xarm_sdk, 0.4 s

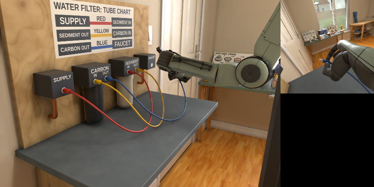R -47 -585 990, -39 -64 -66, -90 42 12, 1, tips 22 41 128, 26 68 130, 8 54 75, -13 51 67. Base. Camera 853 164 1251, -63 -73 -29, -76 65 0
arm.set_servo_cartesian([-47.5, -585.1, 990.0, 169.5, -47.8, -107.1])
arm.set_gripper_position(7)
arm.move_thumb(22.1, 41.0, 127.6)
arm.move_index(26.1, 68.4, 130.2)
arm.move_middle(7.8, 53.6, 75.3)
arm.move_ring(-13.4, 51.4, 67.2)
base.move(0.0, 0.0, 0.0)

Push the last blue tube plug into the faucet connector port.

arm.set_servo_cartesian([-21.8, -621.4, 1014.4, 166.6, -43.0, -87.9])
arm.set_gripper_position(0)
arm.move_thumb(25.9, 60.1, 118.5)
arm.move_index(27.9, 50.3, 120.0)
arm.move_middle(7.8, 53.4, 75.9)
arm.move_ring(-13.4, 50.6, 67.9)
base.move(-0.1, 0.0, 0.0)
